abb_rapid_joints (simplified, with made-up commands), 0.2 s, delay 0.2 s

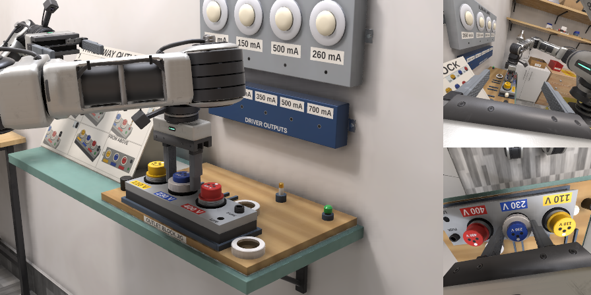R joints 96 37 -102 105 -88 80 -120, 425 -130 84, 0 0 -100, -13 99 0, 55. L joints 21 41 11 109 -54 85 -46, 386 207 293, 8 -99 -7, -100 -8 1, 110. Torso joints 368. Camera -225 -1053 506, 60 74 -30, 78 -63 0
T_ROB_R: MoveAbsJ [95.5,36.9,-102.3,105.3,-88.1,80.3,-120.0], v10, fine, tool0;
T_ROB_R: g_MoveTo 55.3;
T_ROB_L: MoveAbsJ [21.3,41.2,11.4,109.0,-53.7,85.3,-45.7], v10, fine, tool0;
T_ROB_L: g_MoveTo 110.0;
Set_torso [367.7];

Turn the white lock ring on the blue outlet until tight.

T_ROB_R: MoveAbsJ [94.8,37.0,-101.5,105.2,-88.5,80.8,-68.6], v20, fine, tool0;
T_ROB_R: g_MoveTo 44.7;
